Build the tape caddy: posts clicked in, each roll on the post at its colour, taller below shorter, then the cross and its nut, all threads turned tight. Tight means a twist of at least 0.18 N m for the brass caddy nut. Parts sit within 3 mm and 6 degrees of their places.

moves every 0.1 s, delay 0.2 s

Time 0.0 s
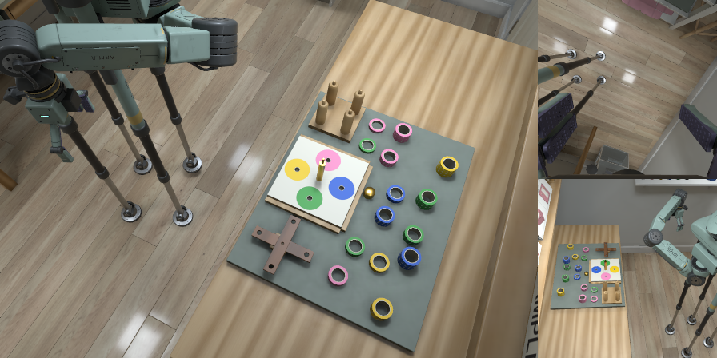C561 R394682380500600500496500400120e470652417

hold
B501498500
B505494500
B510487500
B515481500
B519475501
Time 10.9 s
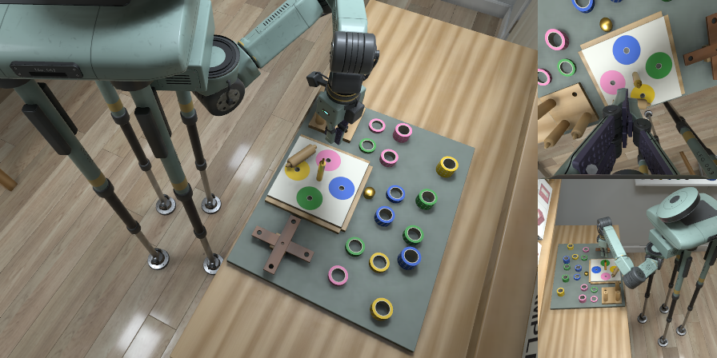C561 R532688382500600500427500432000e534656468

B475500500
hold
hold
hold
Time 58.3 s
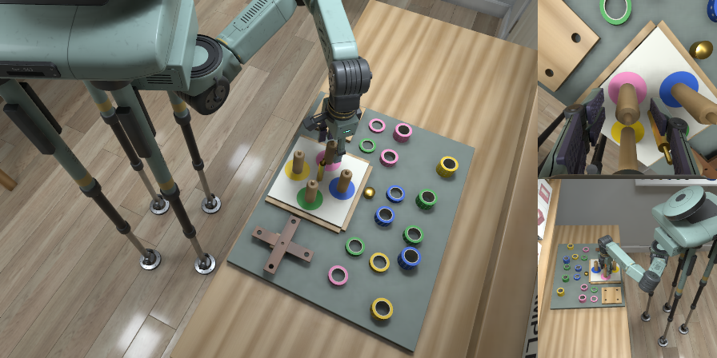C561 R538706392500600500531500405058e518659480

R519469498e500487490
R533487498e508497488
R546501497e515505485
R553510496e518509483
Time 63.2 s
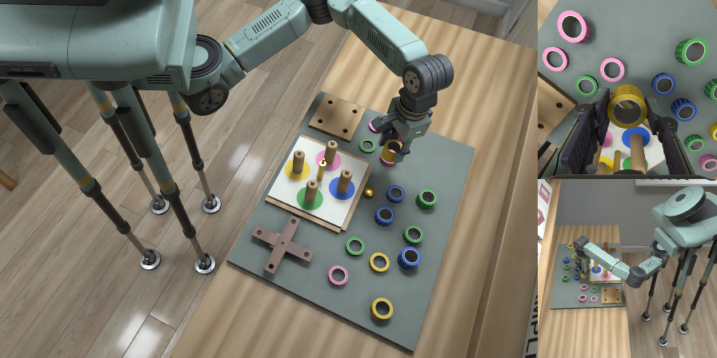C561 R565703386501600500531500405044e528659466

R448480499
R446481499
R446483499e495499507
R445489499e499504506
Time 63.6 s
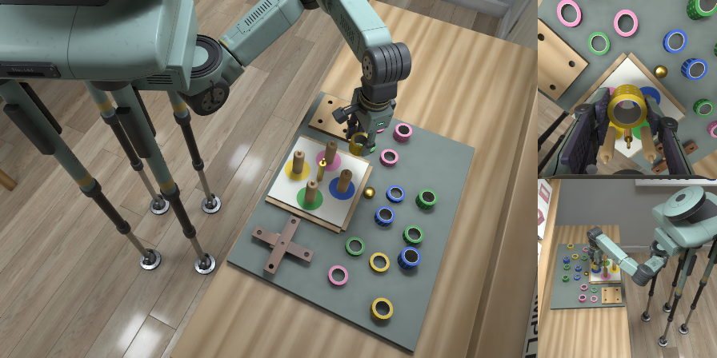C561 R546696385501600500531500405044e521653471

R446496498e497500505
R450503499e494496505
R457510499e495497504
R474518499e499502503
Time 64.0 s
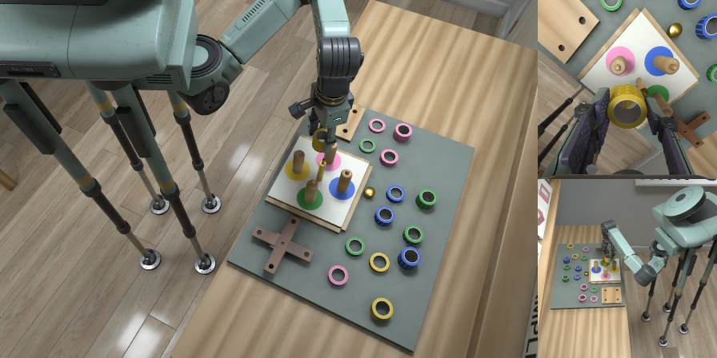C561 R522694385502600500531500405044e520653473

R489522499e502506503
R497515499
hold
hold
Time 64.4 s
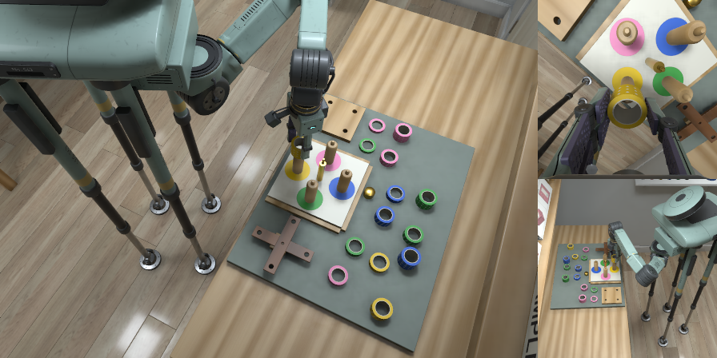C561 R517701385500600500531500405044e520654474

hold
R500505500
R500511500
R500520500
R500526500e510519501
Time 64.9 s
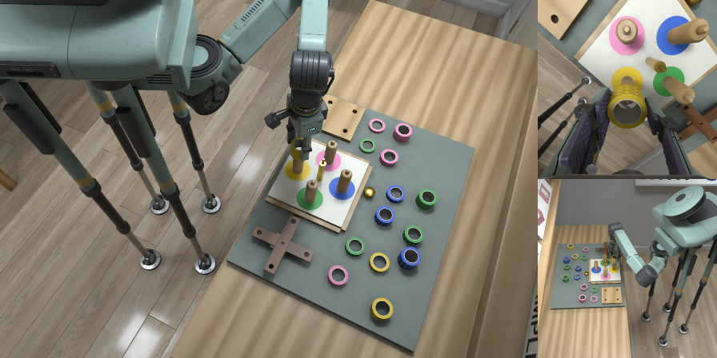C561 R517702385500600500531500405044e520655474

R500532500e515529500
R500534500e513526500
R500529499
R500521500
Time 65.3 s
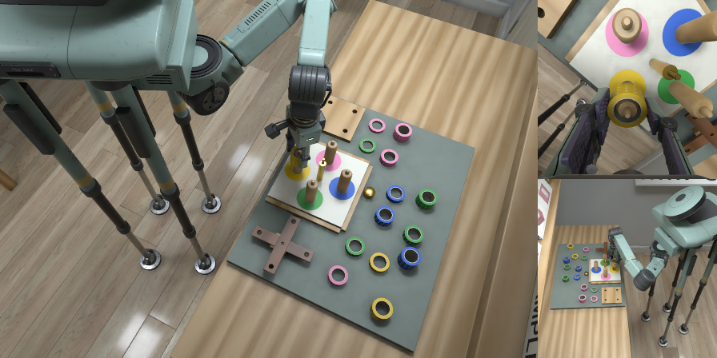C561 R517716385500600500531500405043e525664474

R500511500
hold
hold
hold
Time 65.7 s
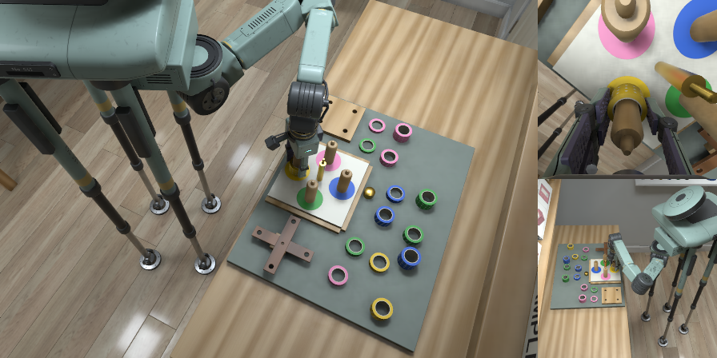C561 R517722385500600500531500405043e526667475

R500500500500500500515
hold
hold
hold
hold
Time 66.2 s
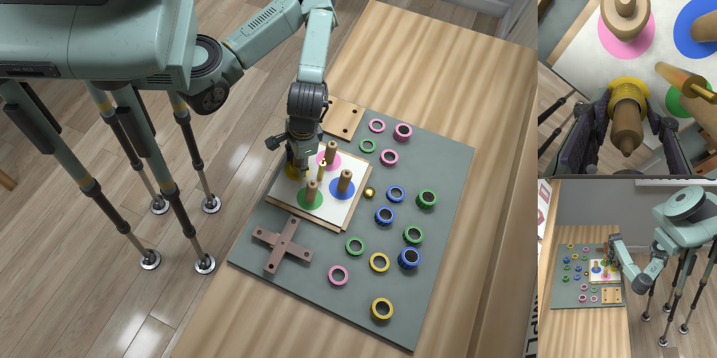C561 R517722385500600500531500405051e526667475

hold
R500493500
R500480500
R500466500
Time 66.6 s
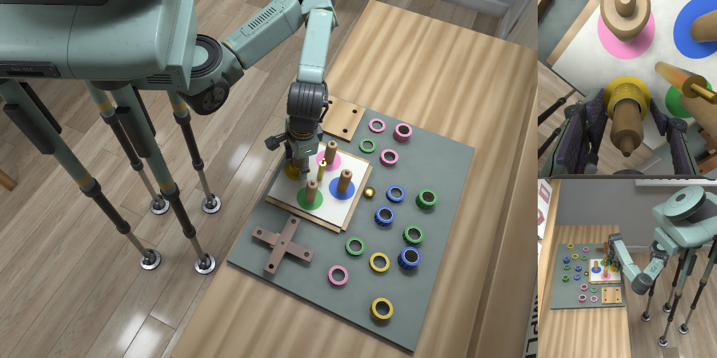C561 R517722385500600500531500405059e526666474

R500455500
R501451499
R503453497500499500500
R510465491500498501500
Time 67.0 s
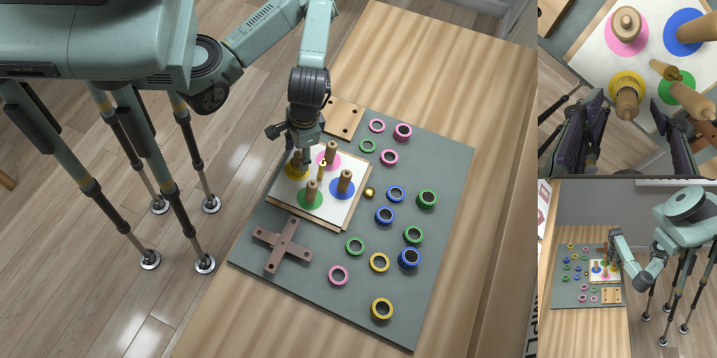C561 R517706385501600500531500405059e523660473

R520479481500496501500
R530492472501494500500
R536498465500493499500
R538501464500493499500
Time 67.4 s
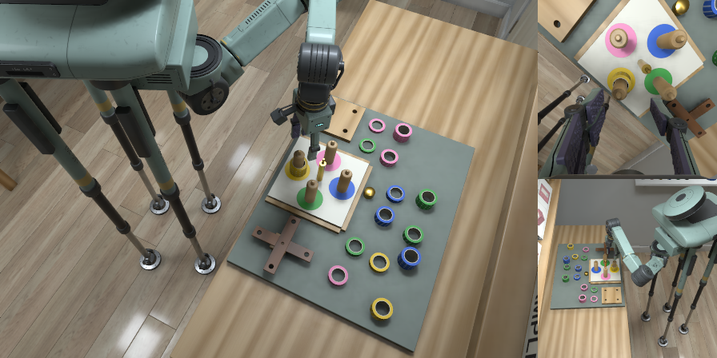C561 R523693379500600500535500406059e526654465

R540502463500492500500e520507462
R540504462500492500500e521512460
R539509463499492499500
R538512464499492498500
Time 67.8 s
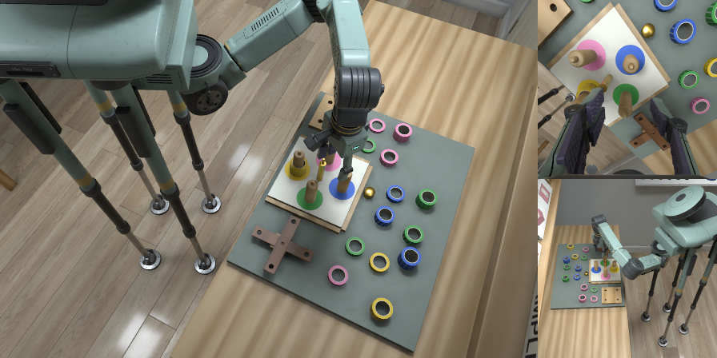C561 R541693362499600500546501411059e533655449

R538517464500492499500
R538521464500493499500
R537522465499493499500
R536522466499493499500
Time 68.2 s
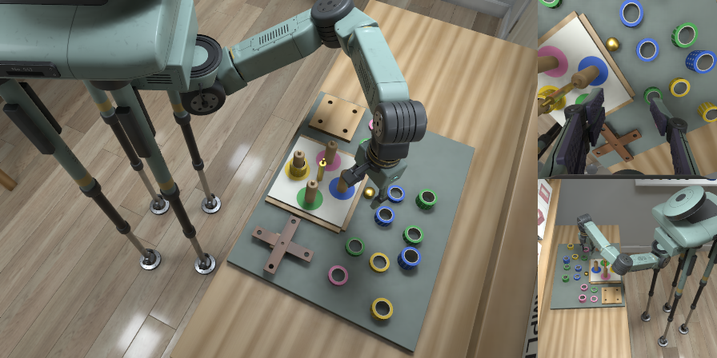C561 R557700347499600501556501417059e538658433

R537523465499493499500
R536524465500493498500
R535524467500493498500
R527523474499495499500e498511466
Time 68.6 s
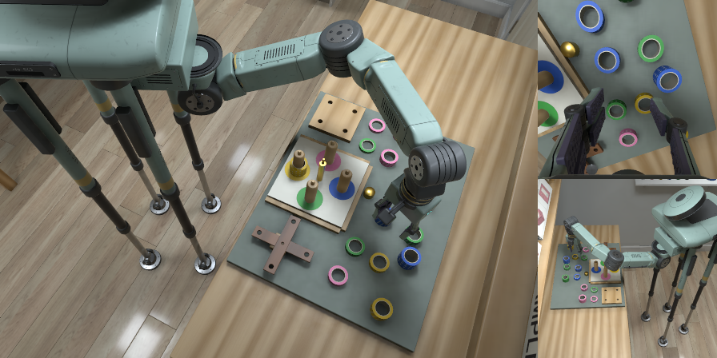C561 R570708334499600500563501422059e540664415

R517524484499497499500
R508519493
R502510498
hold
